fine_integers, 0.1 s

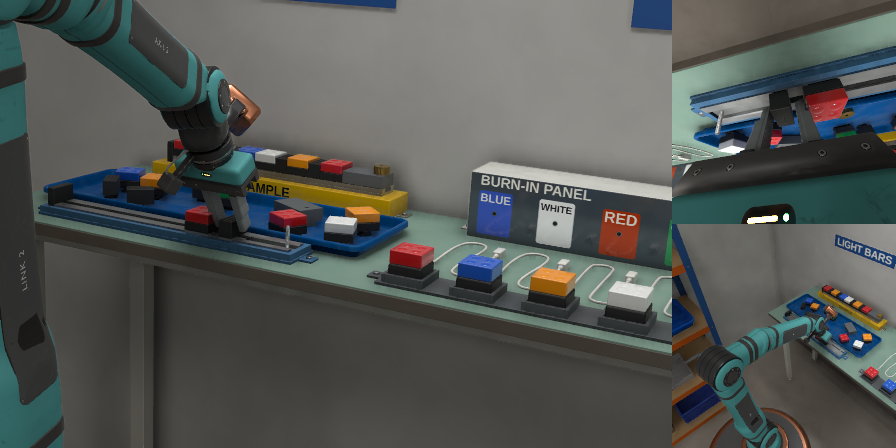R 615 54 42, 47 -2 -88, 6 100 0, 32. Camera -712 -676 453, 89 37 -26, 40 -92 5
61518,5363,4197,795,26514,-134,3173

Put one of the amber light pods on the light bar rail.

60550,5343,6273,738,26523,-120,3173
